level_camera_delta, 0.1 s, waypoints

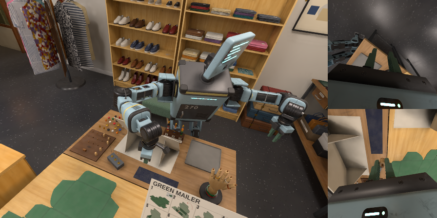R -20 685 480, -7 100 5, -13 4 -99, 15. L 716 646 655, -1 100 -1, 14 -1 -99, 32. Base. Camera 1703, 6 60 80, 100 -10 0

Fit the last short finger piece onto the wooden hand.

R500500500500499500485 L500500500500500500500 B501515522
